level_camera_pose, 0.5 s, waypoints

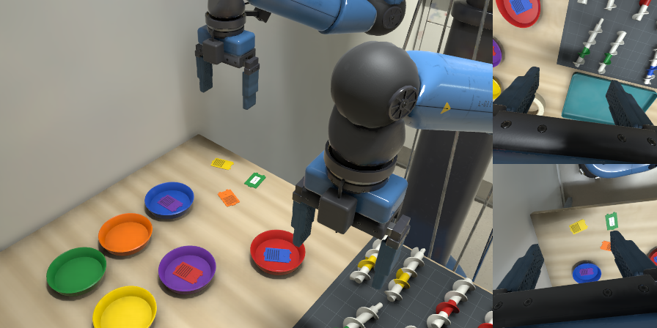R -33 444 776, 0 100 0, 80 0 -60, 94. L 114 424 365, 0 100 0, 80 0 -60, 94. Camera 1400, 0 62 78, 100 -1 0
R492611444500600500580500440094 L528606341500600500580500440094

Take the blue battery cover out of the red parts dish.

R494613436500600500571500429056 L529605335
